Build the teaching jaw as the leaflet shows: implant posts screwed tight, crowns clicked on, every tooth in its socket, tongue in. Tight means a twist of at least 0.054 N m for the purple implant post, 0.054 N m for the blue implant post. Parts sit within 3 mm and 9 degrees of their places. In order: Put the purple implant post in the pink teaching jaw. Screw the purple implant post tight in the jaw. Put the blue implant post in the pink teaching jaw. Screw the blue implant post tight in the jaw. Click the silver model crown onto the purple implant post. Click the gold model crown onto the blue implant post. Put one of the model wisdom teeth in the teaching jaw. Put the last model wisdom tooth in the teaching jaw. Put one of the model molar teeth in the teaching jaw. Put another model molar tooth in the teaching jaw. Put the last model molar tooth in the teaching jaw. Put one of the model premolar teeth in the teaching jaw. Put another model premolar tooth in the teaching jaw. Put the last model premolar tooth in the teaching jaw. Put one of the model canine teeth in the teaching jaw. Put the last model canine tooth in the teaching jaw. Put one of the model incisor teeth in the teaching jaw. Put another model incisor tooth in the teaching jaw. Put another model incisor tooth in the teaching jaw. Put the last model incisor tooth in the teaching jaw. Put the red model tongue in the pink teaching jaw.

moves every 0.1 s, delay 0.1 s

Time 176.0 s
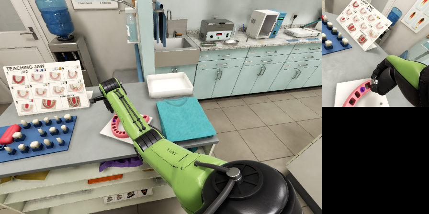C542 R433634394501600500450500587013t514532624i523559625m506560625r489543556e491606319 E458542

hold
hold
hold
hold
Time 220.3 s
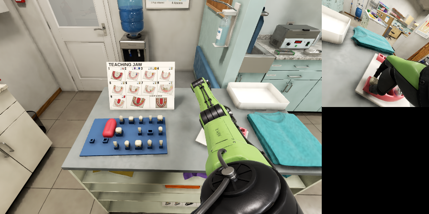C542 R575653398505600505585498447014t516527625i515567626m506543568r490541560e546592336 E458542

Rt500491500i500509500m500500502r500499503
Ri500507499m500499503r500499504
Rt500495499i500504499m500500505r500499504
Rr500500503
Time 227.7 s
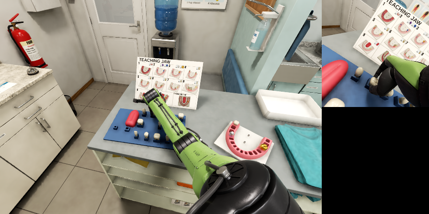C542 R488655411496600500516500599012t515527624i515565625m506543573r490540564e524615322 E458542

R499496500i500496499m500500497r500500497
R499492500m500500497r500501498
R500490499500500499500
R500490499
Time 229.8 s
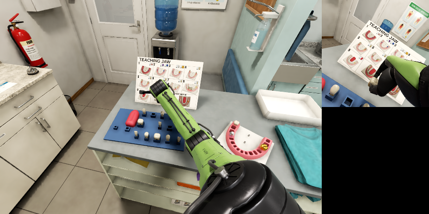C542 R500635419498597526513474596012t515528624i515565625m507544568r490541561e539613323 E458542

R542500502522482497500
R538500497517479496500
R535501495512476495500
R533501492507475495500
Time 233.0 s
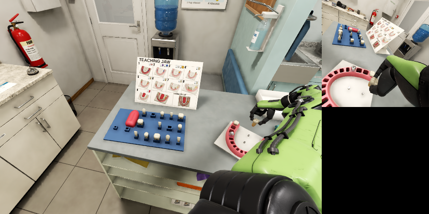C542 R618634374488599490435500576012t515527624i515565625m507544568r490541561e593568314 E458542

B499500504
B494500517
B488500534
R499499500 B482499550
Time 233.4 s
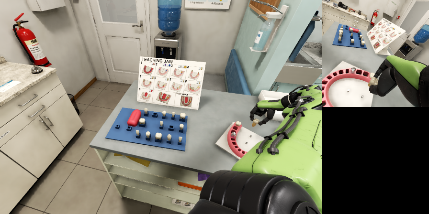C542 R618635374488599490435500576012t515527624i515565625m507544568r490541561e594568313 E458542

R499499501 B478499561
R498499501 B476499566
B477499566
R500500500 B479499561
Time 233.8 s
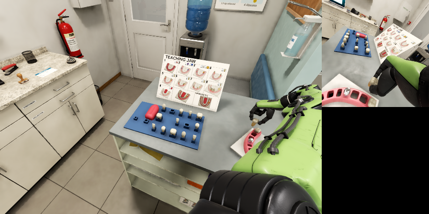C542 R617634374488599490435500576012t515527624i515565625m507544568r490541561e595568313 E458542

B483499550
B488499534
R501500499 B494500515
R502500498 B491500494
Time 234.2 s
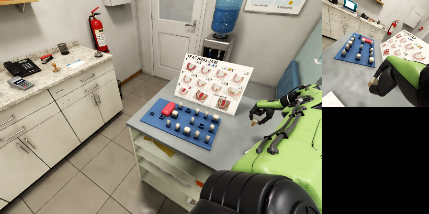C542 R617634374489599490435500576012t515527624i515565625m507544568r490541561e593568314 E458542

B479500475
B464501459
R506499494501501501500 B453502447
B449502444
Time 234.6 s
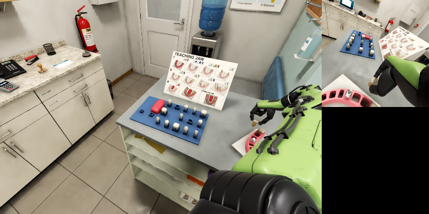C542 R618635373489599490435501576012t515528624i515565625m507544568r490541561e590568316 E458542

R501498497 B454502450
B465501462
B481500479
R494500505
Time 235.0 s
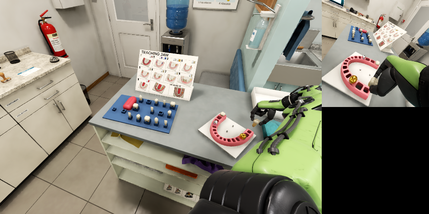C542 R617634374487599491435499576012t515527624i515565625m507544568r490541561e592569315 E458542

hold
R497500503
hold
hold
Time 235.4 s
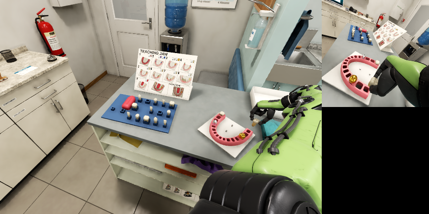C542 R618634374488599490435500576012t515528624i515565625m507544568r490541561e593568314 E458542

hold
hold
R499502501
R498510501501500499500
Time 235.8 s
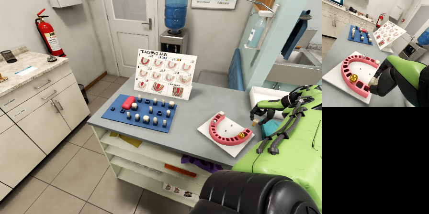C542 R618635374488599490435500576012t515528624i515565625m507544568r490541561e593568314 E458542

R497518502502500497500
R497521501503500497500
R498520500503500497500
R499513500
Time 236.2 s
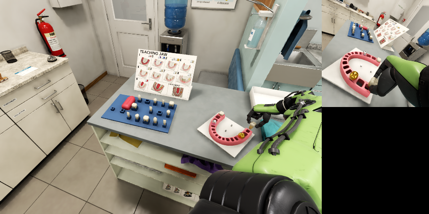C542 R617642375491599493435500576012t515528624i515565625m507544568r490541561e594569313 E458542

hold
hold
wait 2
R499501500
R498504500501499500500
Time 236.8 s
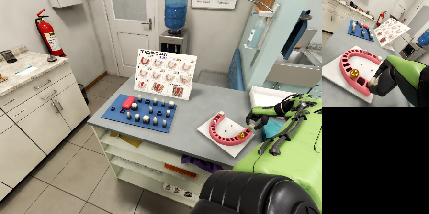C542 R617645375493600494435500576012t515528624i515565625m507544568r490541561e594570312 E458542

R498509499502499499500
R498512499502500498500
R499513499
R499512499502501498500
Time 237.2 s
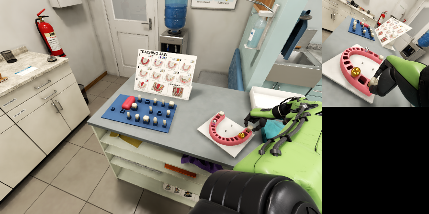C542 R616649375494600497435499576012t515528624i515565625m507544568r490541561e595571311 E458542

R499510499502501498500
R499508499501500498500
hold
R500501500
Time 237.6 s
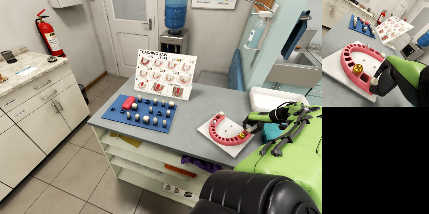C542 R616653374497600499435499576012t515528624i515565625m507544568r490541561e596572310 E458542

hold
hold
hold
Rt500502500i500498500
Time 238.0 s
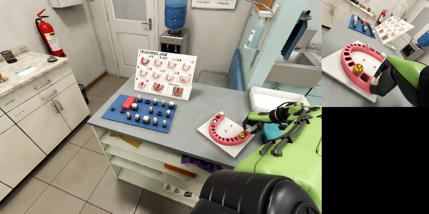C542 R616653374497600499435499576012t515528624i515565625m507544568r490541561e596572310 E458542

Rt500499500i500499500
Rt500498500i500501500
Rt500497500i500503500
Rt500496500i500504500
Rt500492500i500508500m500500502r500500501
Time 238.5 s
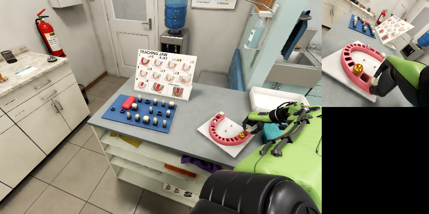C542 R616653374497600499435499576016t515525624i515568625m507544568r490541561e596572310 E458542

Rt500492500i500509500r500499503
Rm500499503r500499504
Rm500500504
Rr500500502
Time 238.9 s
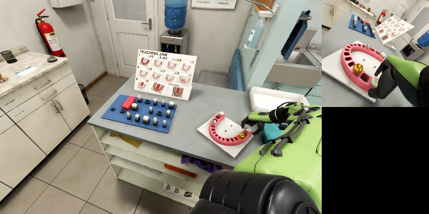C542 R616653374497600498435499576028t515517624i515577626m507543571r490540565e596572310 E458542

hold
hold
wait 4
R500495500499500501500
R500488501498500503500
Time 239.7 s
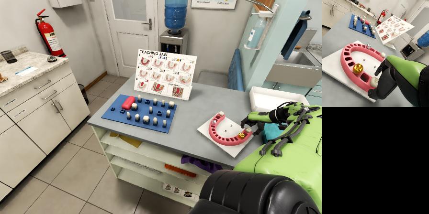C542 R616653374497600498435499576029t515517624i515577626m507543574r490540566e596572310 E458542

R501476501497499505500
R500463502495499506500
R490462510496498507500
R473471523500496506500
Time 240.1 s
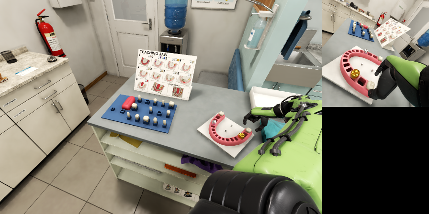C542 R616643375491599494435499576029t515517624i515577626m507543574r490540566e594570312 E458542

R460485533504495504500
R453495537507496503500
R451499537508497503500
R449500536510498502500
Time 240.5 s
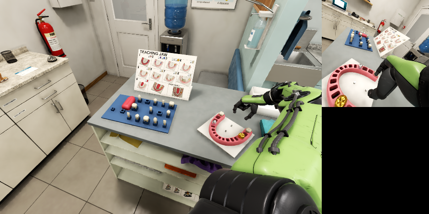C542 R598635390484599499431490571029t515517624i515577626m507543574r490540566e590564319 E458542

R448501534511499502500
R447500533513501503500
R447500532514504503500
R447501530514507503500
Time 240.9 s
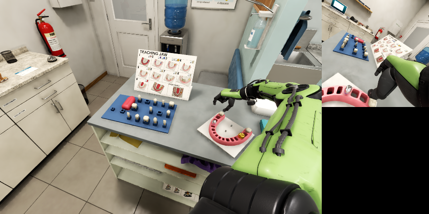C542 R575635405481597515431476568029t515517624i515577626m507543574r490540566e588563321 E458542

R449502526515511503500
R453502522515514503500
R458501516513517504500
R463501512511519504500
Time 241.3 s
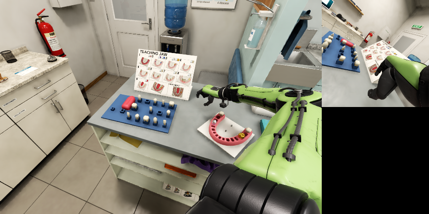C542 R556635415482592535442461572029t515517624i515577626m507543574r490540566e589567319 E458542

R468500509508520504500
R472500506506522504500
R475501503504524505500
R477500501501525505500
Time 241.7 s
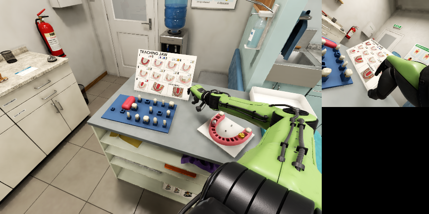C542 R541635420491585552472448581029t515517624i515577626m507543574r490540566e586586315 E458542

R477500499497525506500
R477500498494525506500
R476499496490525506500
R474498492486524506500
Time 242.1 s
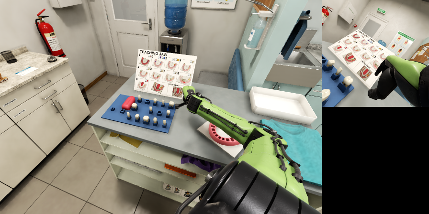C542 R532635419503588547509453588029t515516624i515577626m507543574r490540566e571605316 E458542

R470498487482522506500
R466499482478520506500
R465499478476516505500
R467498477478511504500
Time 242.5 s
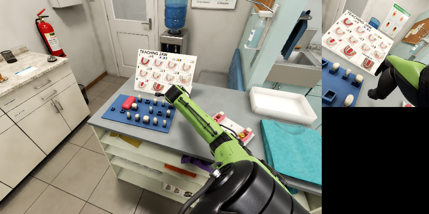C542 R518635412504598519540481590029t515516624i515577626m507543574r490540566e546611323 E458542

R476498482484506502500
R490499491492502501500
hold
hold
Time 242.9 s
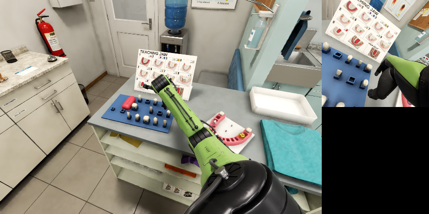C542 R509635405501600500547500588029t515516624i515577626m507543574r490540566e537611326 E458542

hold
hold
B500500501
B498500511
